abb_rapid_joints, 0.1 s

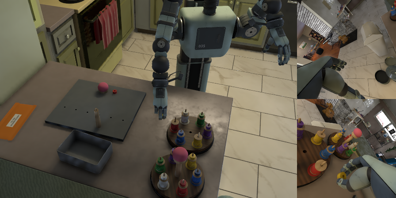R joints 148 1 -18 102 -12 -10 1, 572 -301 113, 0 0 -100, 99 -13 0, 14, tips 13 25 104, 20 52 105, 5 53 105, -8 35 49. L joints 169 22 49 111 67 -28 2, 446 168 280, 0 0 -100, -96 -29 0, 81, tips 13 10 103, 18 -89 104, 3 -89 105, -11 -90 102. Torso joints 717. Base. Camera 1383 -436 910, -75 7 -66, 9 100 0
T_ROB_R: MoveAbsJ [148.4,0.9,-17.6,101.9,-11.7,-9.8,0.7], vmax, fine, tool0;
T_ROB_R: g_MoveTo 14.4;
T_ROB_R: Set_thumb [12.8,25.3,104.4];
T_ROB_R: Set_index [19.7,51.8,105.0];
T_ROB_R: Set_middle [5.0,52.8,105.3];
T_ROB_R: Set_ring [-8.4,34.9,48.9];
T_ROB_L: MoveAbsJ [169.3,22.5,48.8,111.4,66.8,-27.6,1.7], vmax, fine, tool0;
T_ROB_L: g_MoveTo 80.6;
T_ROB_L: Set_thumb [12.6,10.3,103.3];
T_ROB_L: Set_index [17.7,-89.0,104.3];
T_ROB_L: Set_middle [3.4,-89.5,105.3];
T_ROB_L: Set_ring [-10.6,-90.1,102.1];
Set_torso [717.4];
Set_base [0.0,0.0,0.0];

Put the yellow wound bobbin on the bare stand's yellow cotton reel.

T_ROB_R: MoveAbsJ [145.6,-1.3,-13.7,94.5,-11.9,-14.2,2.3], vmax, fine, tool0;
T_ROB_R: g_MoveTo 0.1;
T_ROB_R: Set_thumb [12.8,33.3,102.4];
T_ROB_R: Set_index [19.7,49.6,104.4];
T_ROB_R: Set_middle [4.9,49.4,104.3];
T_ROB_R: Set_ring [-8.4,35.4,48.4];
Set_base [0.1,0.0,0.0];
